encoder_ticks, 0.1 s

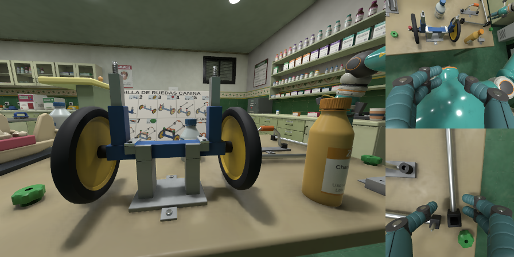R joints 86 79 -76 53 -76 73 -102, 582 -553 977, 25 3 -97, 9 -100 -1, 42, tips 0 -30 145, 12 29 147, -12 30 146. L joints 134 65 -29 121 -45 101 12, 182 81 1335, 33 -39 -86, -22 -92 33, 26, tips 0 22 145, 12 -21 146, -12 -21 146. Torso joints 467. Base. Head -8 9. Camera 199 -13 1076, 98 -14 -15, -14 -99 0
3027,2948,1181,2656,1188,2883,882,42,0,-30,145,12,29,147,-12,30,146,3572,2790,1714,3429,1535,3197,2190,26,0,22,145,12,-21,146,-12,-21,146,467,0,0,2048,1958,2145

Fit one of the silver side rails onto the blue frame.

3011,2930,1184,2625,1193,2867,856,35,0,-26,145,12,24,147,-12,26,146,3572,2790,1714,3429,1535,3197,2190,27,0,23,145,12,-21,146,-12,-21,146,467,0,0,2048,1958,2145
